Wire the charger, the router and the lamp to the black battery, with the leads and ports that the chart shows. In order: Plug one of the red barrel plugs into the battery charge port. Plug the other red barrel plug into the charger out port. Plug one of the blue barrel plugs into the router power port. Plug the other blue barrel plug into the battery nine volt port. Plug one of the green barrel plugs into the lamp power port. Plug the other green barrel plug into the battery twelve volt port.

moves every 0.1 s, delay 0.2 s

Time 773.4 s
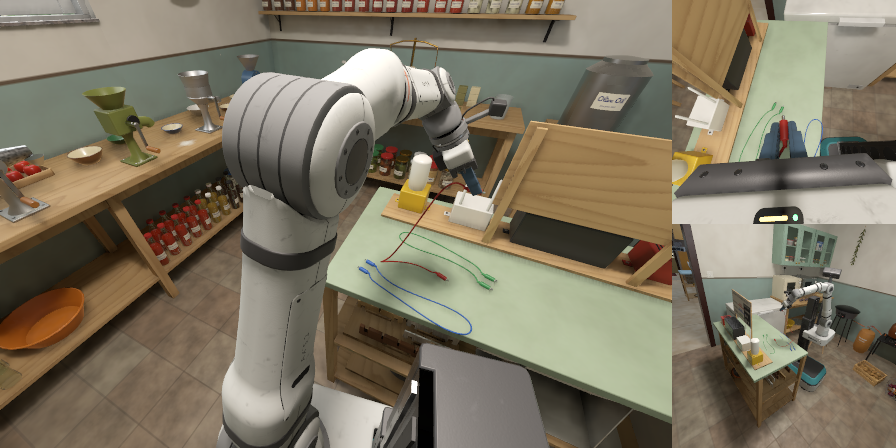C539 R574571375559581493486502401012e491518298 E425540

R503445503502487497500
R503445503501487497500
R503445502501487496500
R503445502501487495500
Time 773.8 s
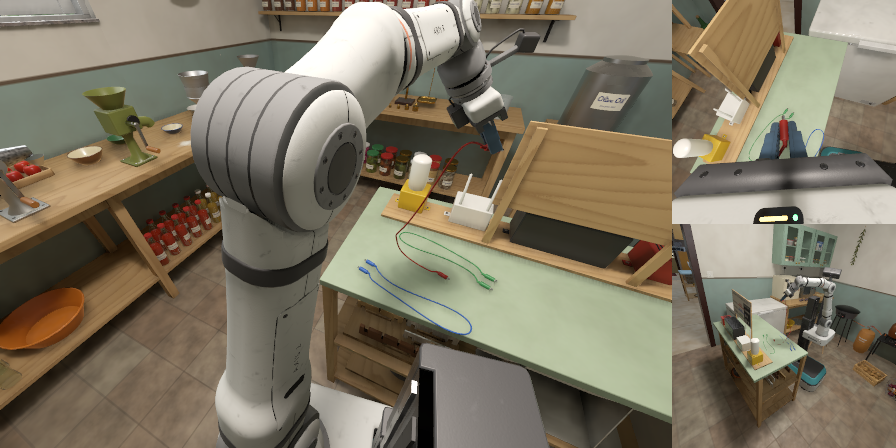C539 R575547376561579508506505400012e489517295 E425540

R503444503501486494500
R503444504502486493500
R503445503502486491500
R501445503501486490500
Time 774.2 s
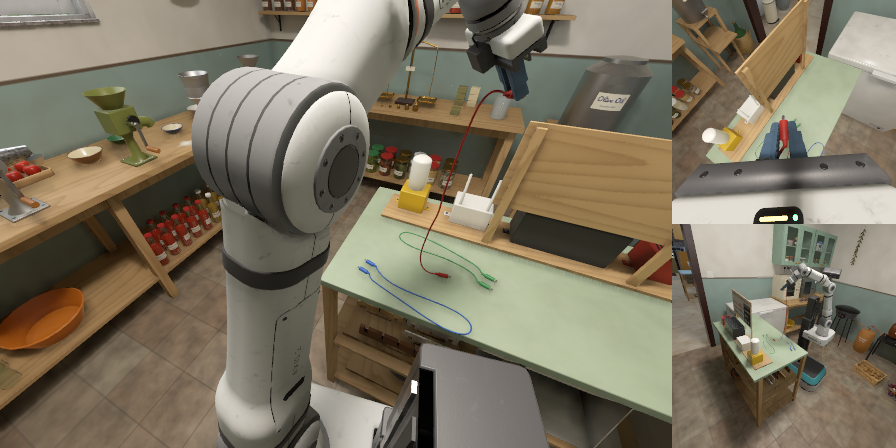C539 R576526377563575520524505403012e490517295 E425540

R496446504501486490500
R482453506501487491500
R466463507502488492500
R453479508502490496500
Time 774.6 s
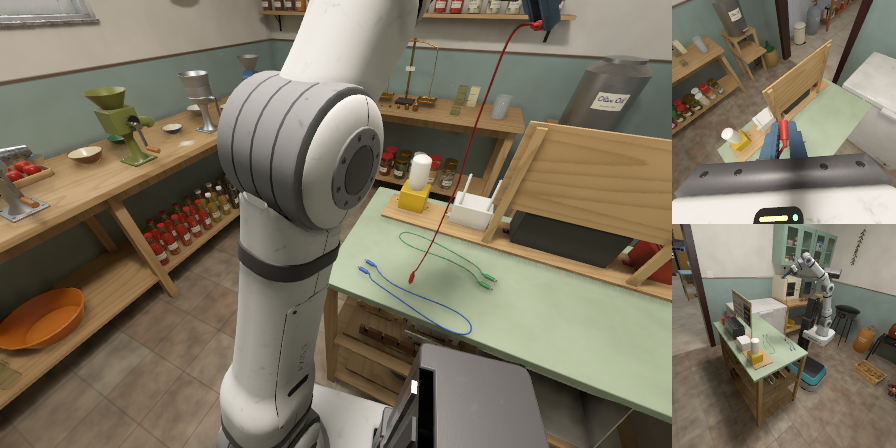C539 R575499379566565537547502412012e492518297 E425540

R447493508501492500500
R446503509500493502500
R446506508500493502500
R445508508500492502500
